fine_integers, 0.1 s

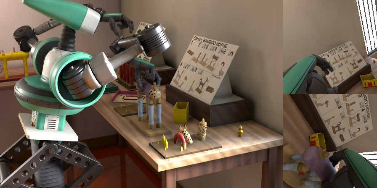R 415 -22 166, -3 -45 -89, 100 -1 -3, 42, tips 15 19 125, 24 76 126, 6 76 125, -10 43 56, -22 41 51. L 432 286 363, 30 -47 -83, -87 22 -44, 39, tips 15 -20 124, 24 -74 125, 6 -74 125, -10 -41 66, -21 -39 60. Base. Camera -244 -1591 635, 36 89 -28, 93 -38 -3
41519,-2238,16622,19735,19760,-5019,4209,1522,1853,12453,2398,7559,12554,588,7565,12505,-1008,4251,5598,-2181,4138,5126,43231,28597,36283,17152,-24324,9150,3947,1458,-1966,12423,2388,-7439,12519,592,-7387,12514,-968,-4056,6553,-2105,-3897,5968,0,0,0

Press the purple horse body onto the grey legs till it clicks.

41514,-2252,16700,19743,19770,-4997,2661,1719,4428,11761,2239,6146,12234,555,6350,12179,-1019,4275,5563,-2127,4095,5169,43221,28590,36299,17153,-24327,9154,3912,1454,-1960,12426,2385,-7445,12516,589,-7319,12509,-971,-4064,6531,-2078,-3899,5969,-18,-11,0
